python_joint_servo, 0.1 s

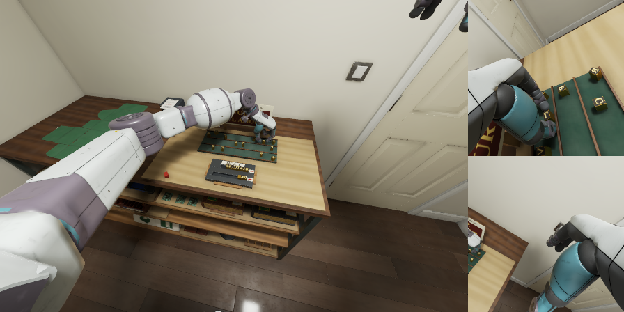R joints 113 56 -55 108 -102 105 -134, 630 -289 583, 0 0 -100, 100 0 0, 119, tips 21 -14 152, 30 130 154, 6 130 155. L joints 85 23 -78 65 98 -58 -46, 823 -8 47, 0 0 -100, -21 98 0, 10, tips 21 -37 153, 23 -79 155, 9 -54 93. Torso joints 531. Base. Head 12 47. Camera 153 16 627, 66 14 -74, 20 -98 0
right.servo_j([1.979, 0.981, -0.956, 1.890, -1.775, 1.826, -2.346])
right.gripper.move(0.119)
right.move_thumb(0.021, -0.014, 0.152)
right.move_index(0.030, 0.130, 0.154)
right.move_middle(0.006, 0.130, 0.155)
left.servo_j([1.481, 0.406, -1.356, 1.130, 1.704, -1.004, -0.808])
left.gripper.move(0.010)
left.move_thumb(0.021, -0.037, 0.153)
left.move_index(0.023, -0.079, 0.155)
left.move_middle(0.009, -0.054, 0.093)
torso.move(0.531)
base.move(0.000, 0.000, 0.000)
head.move(0.203, 0.826)

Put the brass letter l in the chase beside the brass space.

left.servo_j([1.481, 0.407, -1.356, 1.132, 1.704, -1.004, -0.807])
left.gripper.move(0.005)
left.move_thumb(0.021, -0.042, 0.153)
left.move_index(0.023, -0.075, 0.155)
left.move_middle(0.009, -0.054, 0.092)
